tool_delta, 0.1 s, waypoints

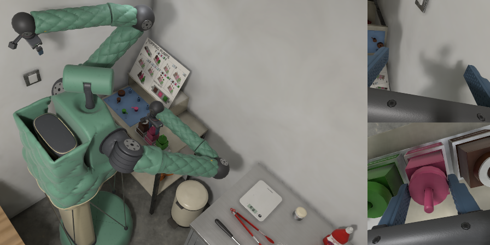R 45 1593 1246, -1 100 0, -66 -1 75, 55. L -549 964 1192, -19 83 53, -68 -50 54, 110. Base. Camera 1713, 11 76 64, 99 -15 0

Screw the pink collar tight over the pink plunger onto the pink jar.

R500500500500500501492 L500500500500500500500 B500500500
